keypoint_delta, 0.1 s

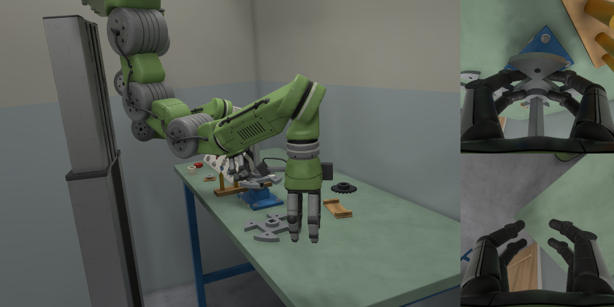R 121 336 672, 0 100 0, 28 0 96, 38, tips 18 -27 146, 18 27 147, -18 27 147, -18 -27 147. L 35 404 1223, 34 93 -15, 42 0 91, 28, tips 19 22 131, 18 -22 131, -18 -24 131, -18 24 131. Base. Camera 485, -2 25 97, 100 8 0

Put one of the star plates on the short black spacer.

R500500500498500496501500504t500500500i500500500m500500500r500500500 L499499500506499514494499487t499508500i500492499m500495500r500505500
